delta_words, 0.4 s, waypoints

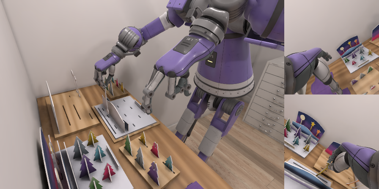R -153 348 652, -11 99 -3, -85 -11 -52, 0, tips 14 41 124, 24 54 125, 6 54 125, -10 42 56. L 65 201 319, 0 100 0, 84 0 54, 96, tips 15 12 123, 23 -106 124, 6 -106 125, -10 -41 66. Base. Camera 1337, 1 52 86, 100 -3 0

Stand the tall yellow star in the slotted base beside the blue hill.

R down 23 tipaway 1 ccw 1 tipright 1t502514494i498493497m500494497r500499501 L down 1t500500500i499500500m500500500r500500500 B499500500
